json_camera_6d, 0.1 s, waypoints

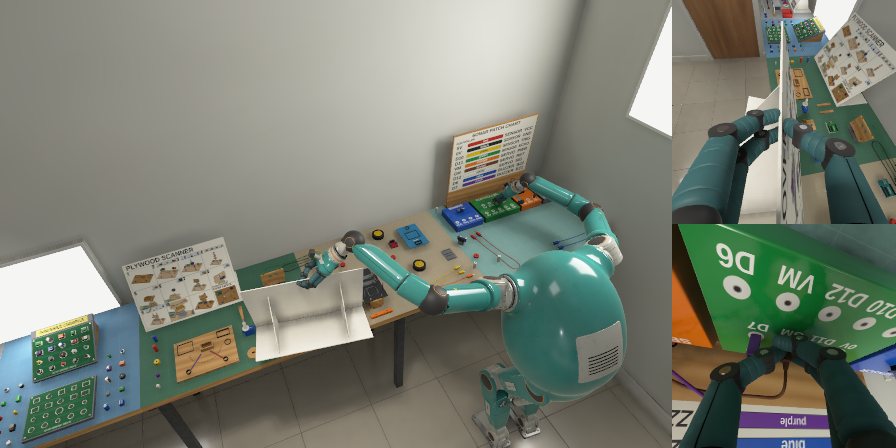R 832 -127 2216, -24 33 91, -76 53 -39, 0, tips 0 -6 142, 12 -4 141, -12 12 148. L -114 192 1454, -72 58 37, -15 -66 74, 0, tips 0 6 144, 12 -10 145, -12 -5 146. Base. Camera 2305, -8 -75 -66
{"right": {"position": [0.832, -0.127, 2.216], "rotation": [0.607, 0.785, -0.121, -0.758, 0.526, -0.387], "gripper": 0.000, "thumb": [0.000, -0.006, 0.142], "index": [0.012, -0.004, 0.141], "middle": [-0.012, 0.012, 0.148]}, "left": {"position": [-0.114, 0.192, 1.454], "rotation": [-0.672, -0.480, -0.565, -0.153, -0.656, 0.739], "gripper": 0.000, "thumb": [0.000, 0.006, 0.144], "index": [0.012, -0.010, 0.145], "middle": [-0.012, -0.005, 0.146]}, "base": [0.000, 0.000, 0.000]}

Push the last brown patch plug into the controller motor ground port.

{"right": {"position": [0.833, -0.121, 2.220], "rotation": [0.612, 0.777, -0.144, -0.758, 0.526, -0.386], "gripper": 0.000, "thumb": [0.000, 0.021, 0.125], "index": [0.012, -0.016, 0.133], "middle": [-0.012, -0.019, 0.131]}, "left": {"position": [-0.113, 0.190, 1.455], "rotation": [-0.672, -0.487, -0.558, -0.152, -0.647, 0.747], "gripper": 0.001, "thumb": [0.000, -0.020, 0.127], "index": [0.012, 0.008, 0.136], "middle": [-0.012, 0.025, 0.125]}, "base": [0.000, 0.000, 0.000]}
